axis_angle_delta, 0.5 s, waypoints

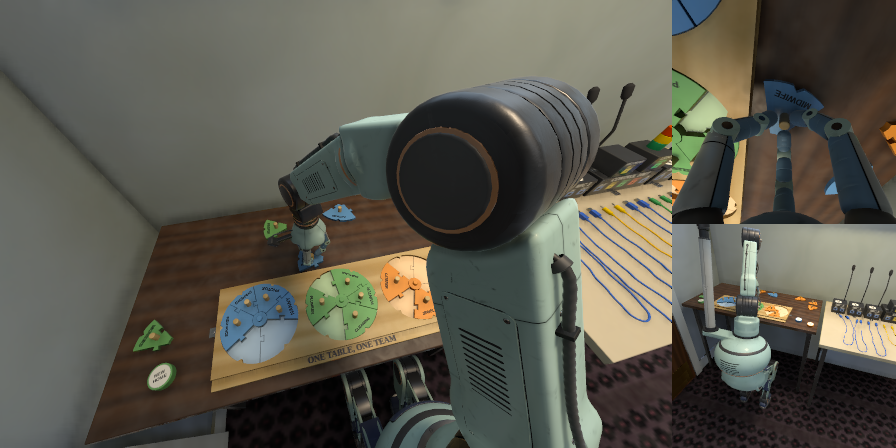R 428 184 812, 0 0 -100, 96 -30 0, 18, tips 0 -17 146, 14 8 147, -15 9 146. Base. Head -13 50. Camera 65 193 1367, 63 -14 -76, -22 -98 0

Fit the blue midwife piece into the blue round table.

position: 0.0 0.0 -0.3; gripper: 0.0; thumb: 0.0 0.7 -0.1; index: -0.9 -0.5 -0.2; middle: 0.8 -0.5 -0.2
base: 0.0 0.0 0.0
